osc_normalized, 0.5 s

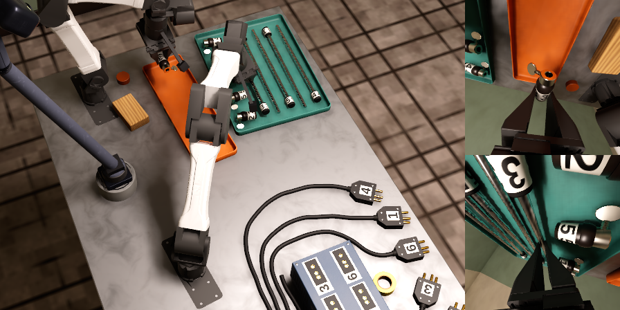R 462 124 851, 43 40 -81, -90 14 -41, 9. L 254 253 917, 3 30 -95, -100 3 -2, 22. Camera -216 -974 2376, 28 49 -83, 88 -48 1

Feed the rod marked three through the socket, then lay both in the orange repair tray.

[-0.274, -0.215, 0.301, 0.039, -0.051, 0.064, 1.00, -0.002, 0.000, -0.002, 0.000, 0.000, 0.000, 0.67]
